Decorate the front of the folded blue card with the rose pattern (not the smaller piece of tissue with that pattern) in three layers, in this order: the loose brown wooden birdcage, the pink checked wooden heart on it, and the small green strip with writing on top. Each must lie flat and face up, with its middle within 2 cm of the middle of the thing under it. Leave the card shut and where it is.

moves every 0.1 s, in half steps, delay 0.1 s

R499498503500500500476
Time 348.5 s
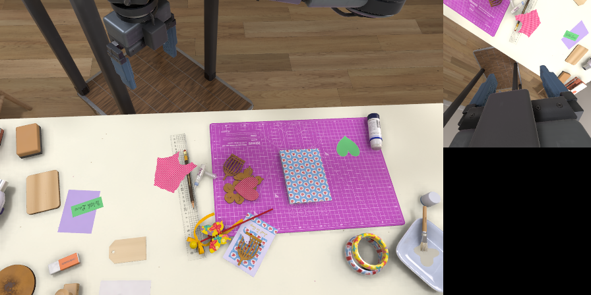C564 R474621349500600500434500425094e563574355

R510506497500504500500
R527518487500512500500
R547530478500518500500
R560540473500518500500
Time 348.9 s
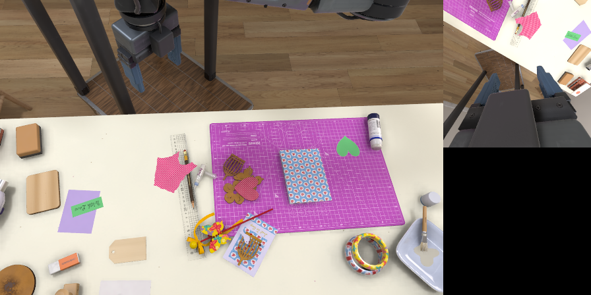C564 R478624347500600501429500429077e566576356

R567546471499518498500
R568546470499518498500
R567546469500516500500
R567550469500516500500
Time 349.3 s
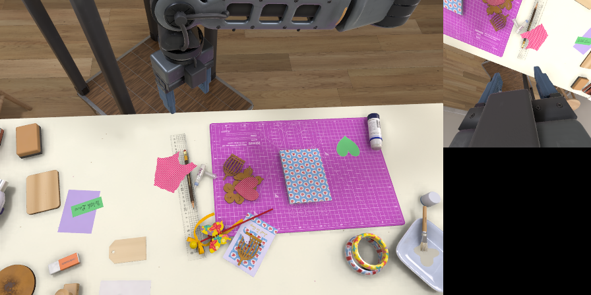C564 R493635340500600501420500440070e576587365

R562552472499518498500
R559556474497518499500
R554562474497518499500
R551566476499518498500
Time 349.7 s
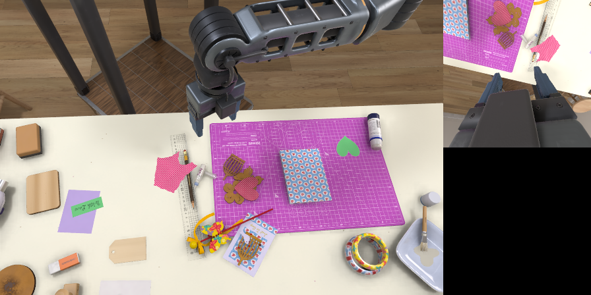C564 R506648333500600500413500451070e585596374

R545570479499518498500
R539574483500518500500
R530568488500518500500e508544523
R520554491499516498500
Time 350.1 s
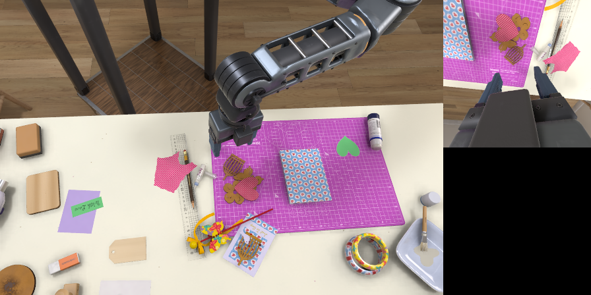C564 R516664328500600501407500464070e588605380

R510534497499512498500
R502512499
hold
R498496501498500501500
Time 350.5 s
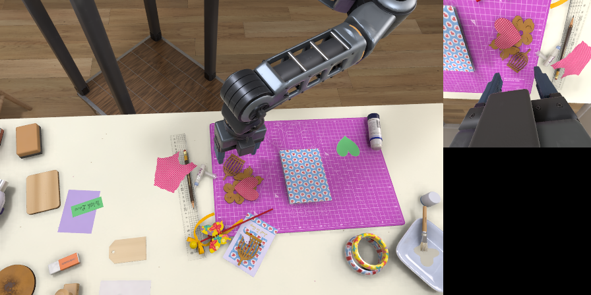C564 R518671327500600500405500470070e589609382

hold
hold
R499508498500496500500
R500526496500490500500
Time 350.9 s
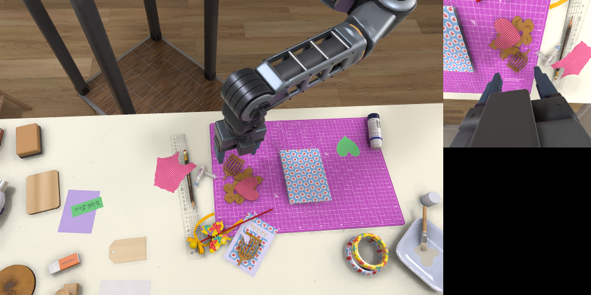C564 R518671327500600500405500470070e589610383

R500538496500486500500
R500542496500486500500
R499538498500490500500
R500532500
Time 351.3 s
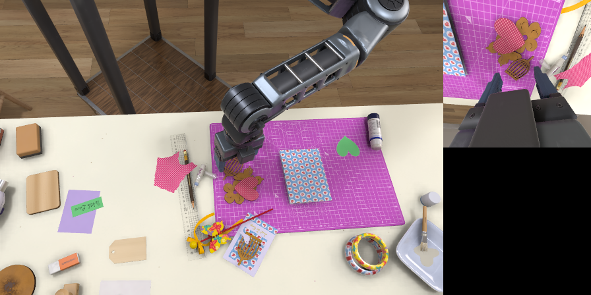C564 R518680326500600500408500461070e588614383

R500524500
R498516501
R498506501
hold
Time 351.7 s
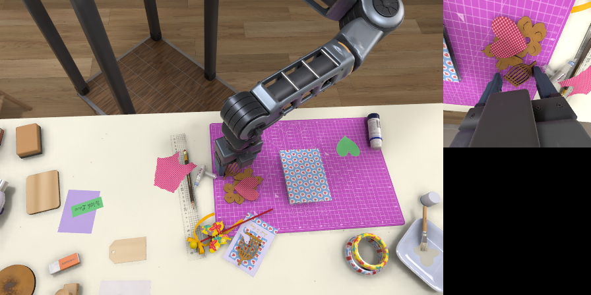C564 R518684326500600500408500460070e587617383

R498502501500500500495
hold
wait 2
R499502503499500498495
hold
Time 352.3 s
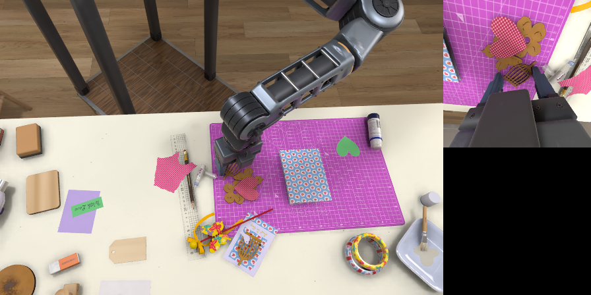C564 R518684326500600500408500460061e587617383

R501502502500500500495
hold
hold
R498502501
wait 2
R498488501
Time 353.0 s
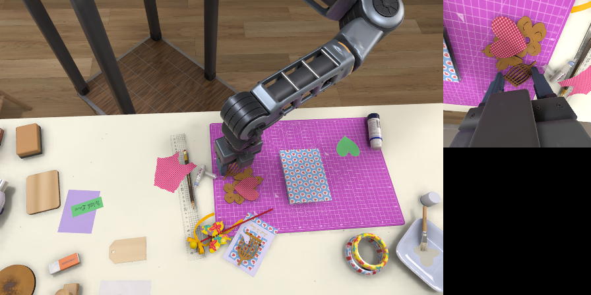C564 R518684326500600500408500460060e587617383

R501472502e503492501
R513448499500496500500e508482507
R528436500500490500500
R550444499500488500500
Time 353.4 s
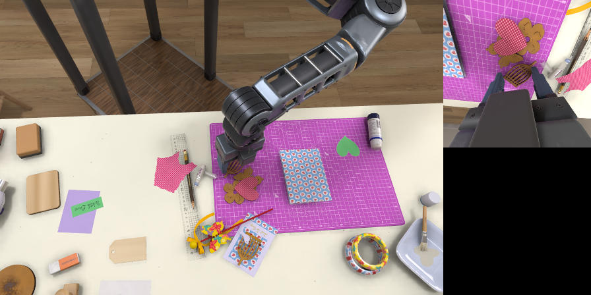C564 R519679325500600500409500459060e588615384

R569462496500490500500
R579478494500490500500
R582490495500490500500
R585496496502490499500
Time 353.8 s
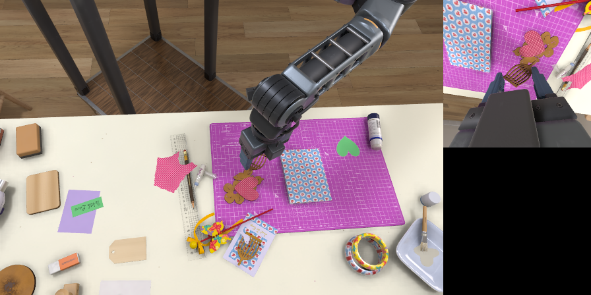C564 R533670324499600500412499452060e594609391

R583500497501488497500
R582504495499488498500e514502536
R582506495499490498500e512510537
R569506496500490500500e509504527
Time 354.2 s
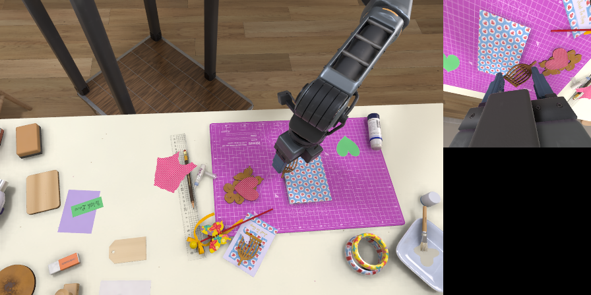C564 R554671322500600500417500444060e598609402

R549506497500490500500e505502518
R527504499
hold
hold
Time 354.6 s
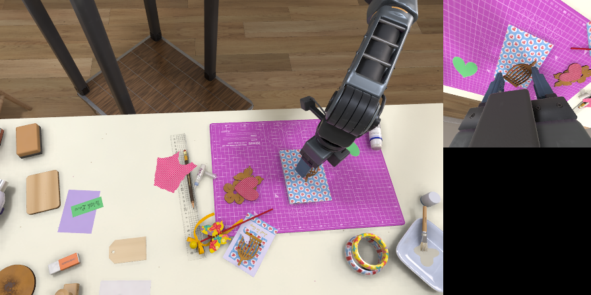C564 R563673322500600500420500439060e599609404

hold
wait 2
R497494502
hold
hold
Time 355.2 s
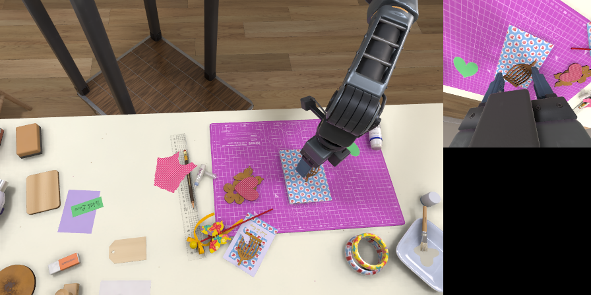C564 R563672322500600500420500440060e599609404

hold
R498510501
R498524501
R499530503
R501528502
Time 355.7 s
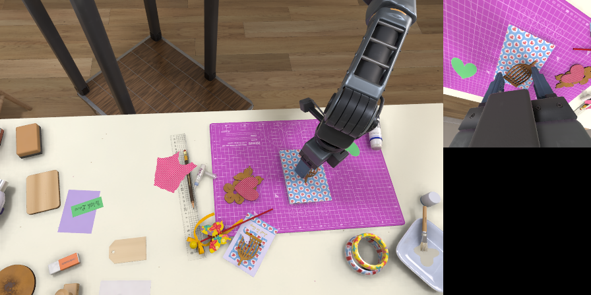C564 R563675322500600500420500440060e599610404

R501528502
R500526500
R498520501
R498510501499500498510
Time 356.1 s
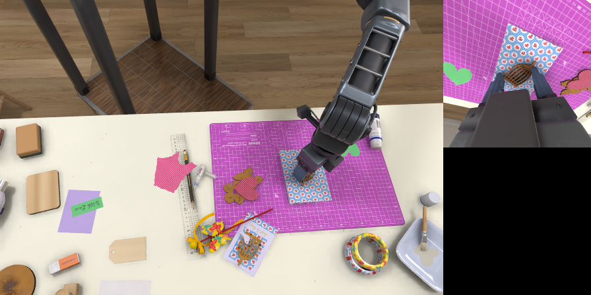C564 R563683322500600500420500440060e598614405

R498502501499500498508
hold
hold
hold
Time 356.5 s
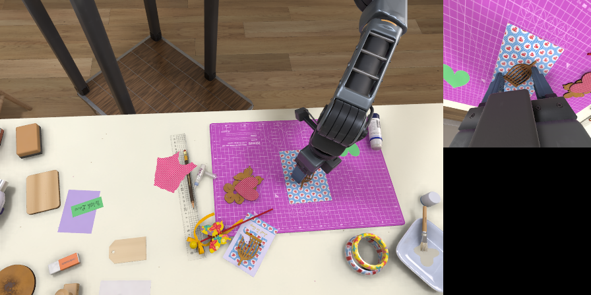C564 R563684322500600500420500440060e598614405

hold
hold
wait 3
R500498500
hold
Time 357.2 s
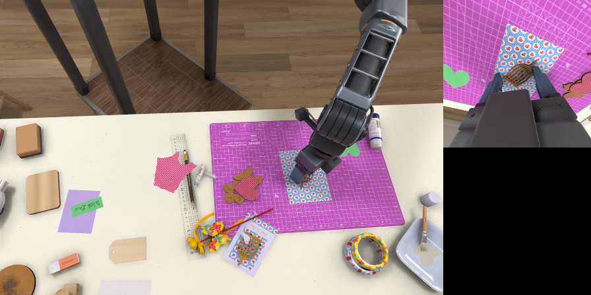C564 R563684322500600500420500440068e598614405

hold
R500484500
R498466501500498500500
R487446498500494500500
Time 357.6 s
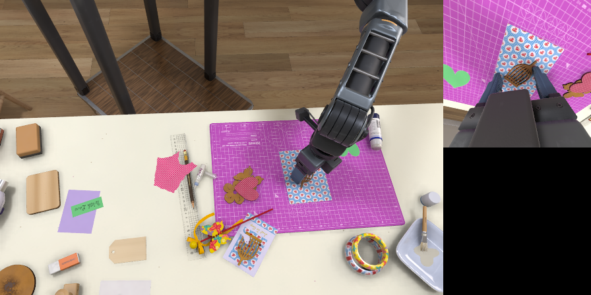C564 R563683322500600500420500440068e598614405

R475436493500492500500
R450440485500490500500e493478467
R428454479500488500500e484490452
R412474474500490500500e477498439
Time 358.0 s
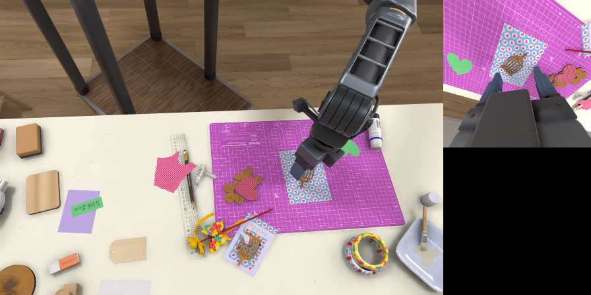C564 R558671320500600500424500435068e598608401

R408490472500490500500e470508434
R407502470500490500500e466508432
R411506472500488500500e463512434
R425508478500488500500e469514449
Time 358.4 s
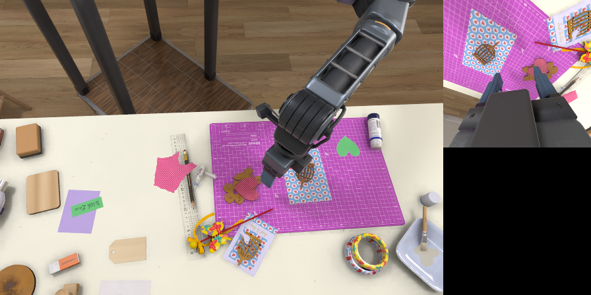C564 R536669314501600500430500428068e589609384

R445506485498490501500
R471502493
hold
hold
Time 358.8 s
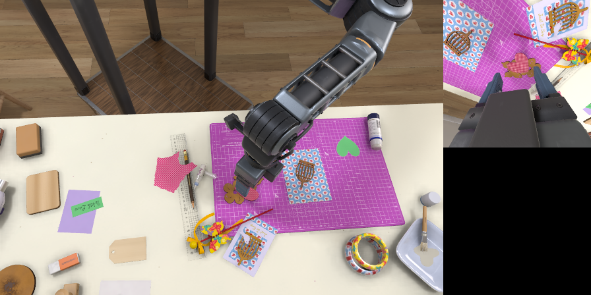C564 R527670311500600500435500424068e586611379

hold
R498514501
R498530501
R498536501
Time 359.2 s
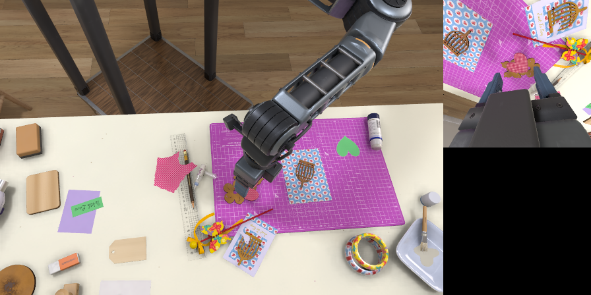C564 R526672311500600499434500424068e586611379

R498536501
R498534501
R498528501
R499520503
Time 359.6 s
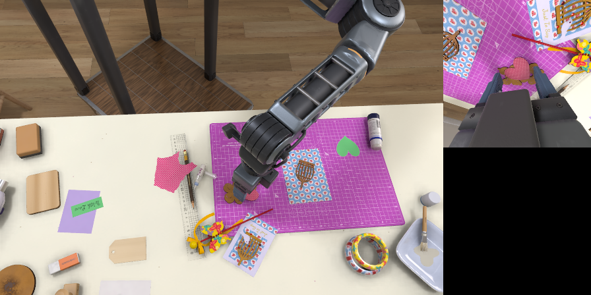C564 R526681311500600500434500424068e585616379

R499512503
hold
R500498500
R500498500501500502495
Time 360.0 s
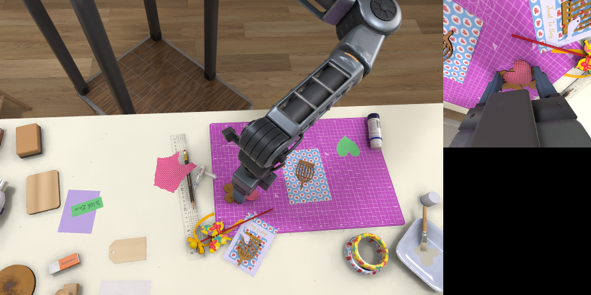C564 R526684311500600499434500424068e585617379

hold
hold
hold
R498498501499500498495
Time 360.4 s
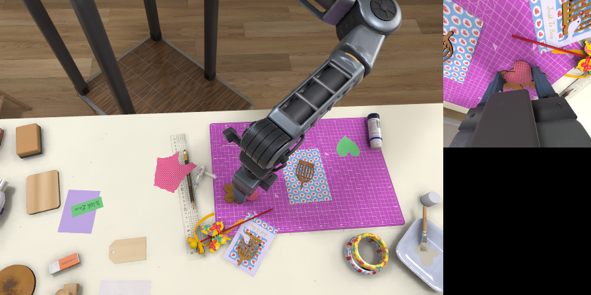C564 R526684311499600500435500424063e585617379

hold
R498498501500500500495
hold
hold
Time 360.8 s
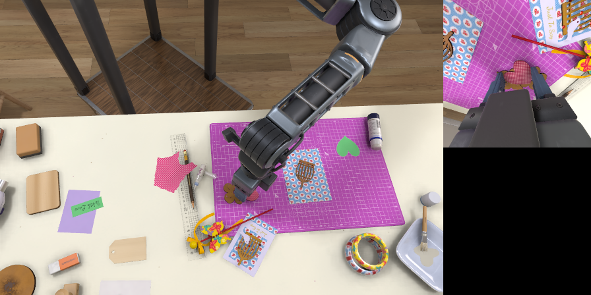C564 R526684311500600500435500424057e585617379

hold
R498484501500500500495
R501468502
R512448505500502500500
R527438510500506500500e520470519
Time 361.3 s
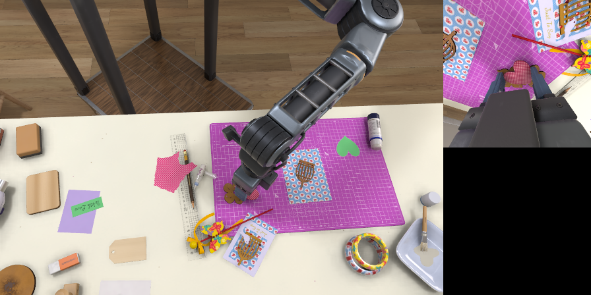C564 R527679311500600500434500424057e586614380

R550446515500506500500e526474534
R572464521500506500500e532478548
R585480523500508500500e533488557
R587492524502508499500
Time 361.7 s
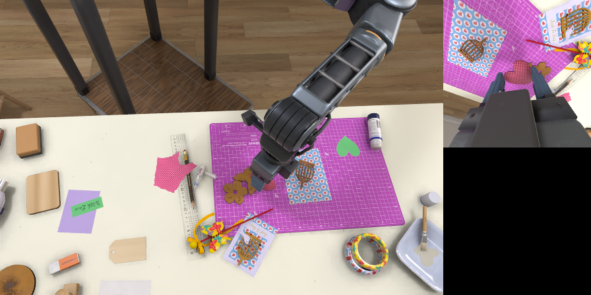C564 R537670314500600500431500427058e591609386

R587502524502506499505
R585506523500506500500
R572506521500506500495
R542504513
